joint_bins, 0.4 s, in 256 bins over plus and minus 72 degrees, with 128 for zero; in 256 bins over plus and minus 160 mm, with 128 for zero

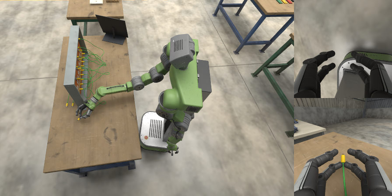R joints -23 29 23 40 70 -46 39, 711 214 911, 51 80 -31, 84 -54 0, 22, tips 18 -19 146, 18 19 147, -18 9 143, -18 -9 143. L joints -17 -52 34 22 1 -24 -153, -146 275 411, -27 11 -96, 96 1 -27, 40, tips 18 28 147, 18 -28 147, -18 -28 147, -18 28 147. Torso joints 647. Base. Camera 227 656 2112, -2 -50 -87, -99 -11 8

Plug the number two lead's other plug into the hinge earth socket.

127 113 140 138 122 124 139 46 128 128 128 128 128 128 128 128 128 128 128 128 128 128 128 128 128 128 128 82 128 128 128 128 128 128 128 128 128 128 128 128 128 128 128 128
